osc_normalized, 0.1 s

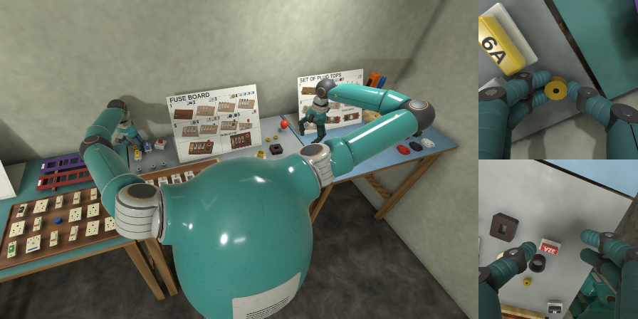R 304 -446 172, 1 0 -100, -93 -38 -1, 47, tips 0 -33 145, 12 32 147, -12 32 147. L 630 283 18, 7 -5 -100, 59 81 0, 16, tips 0 17 145, 12 -16 147, -12 -17 146. Base. Camera -331 162 856, 63 -28 -72, -35 -93 6

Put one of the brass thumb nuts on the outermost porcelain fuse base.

[0.000, 0.000, 0.000, 0.000, 0.000, 0.000, 0.25, 0.000, 0.000, 0.000, 0.000, 0.000, 0.000, 0.000, 0.000, 0.000, 0.000, 0.000, 0.000, 0.000, 0.000, 0.000, 1.00, 0.000, 0.000, 0.000, 0.000, 0.000, 0.000, 0.000, 0.008, -0.003, 0.000, 0.000, 0.000]
